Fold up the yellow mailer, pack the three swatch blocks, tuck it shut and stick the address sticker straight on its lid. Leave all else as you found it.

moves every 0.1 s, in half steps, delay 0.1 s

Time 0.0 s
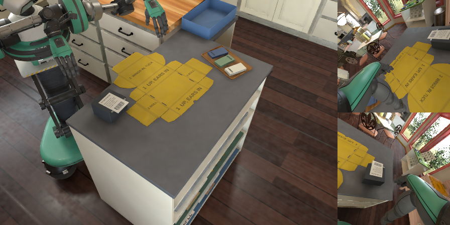C550 R390699478500600500553500415096t515488623i521606624m504606625r487607622l472604602e311651444 L476695540499600501446499584096t515512623i521394624m504394625r487393622l472396602e433703613

hold
R498492501 L498492501e505504491
R499476503e499488503 L499476503e510504480
R499460503499500498500e499478503 L499460503e512494474
R499452503e496468506 L498452501e512482474
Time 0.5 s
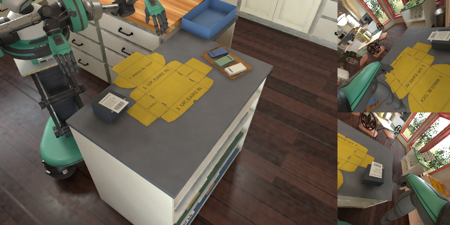C550 R390696479501600500553499415096t515488623i521606624m504606625r487607622l472604602e311649444 L476691540499600500446499584096t515512623i521394624m504394625r487393622l472396602e434704611

R498452501e494464507 L498452501500500500500e510476475
R499460498e496466506 L500460500e507478477
R501472497e497472504 L501474497e503486479
R503490496501500502500 Le502502477
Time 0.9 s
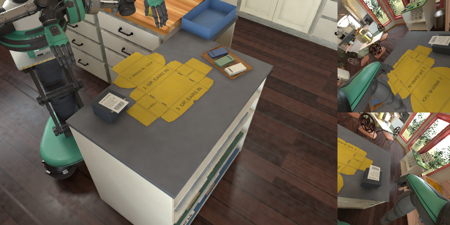C550 R390686479501600499553499415096t515488623i521606624m504606625r487607622l472604602e310642445 L476681541500600500446500584096t515512623i521394624m504394625r487393622l472396602e436699606

L501500497
hold
hold
hold
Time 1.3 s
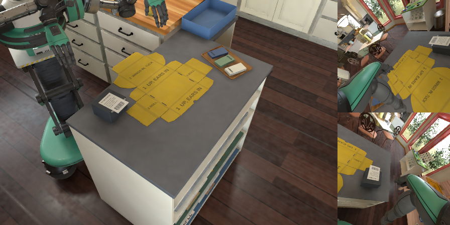C550 R390686478500600500553500415096t515488623i521606624m504606625r487607622l472604602e310640446 L476681540500600501446499584096t515512623i521394624m504394625r487393622l472396602e437699603

hold
R499500503504500498500
R498506510510500498500
R499512521519502498500
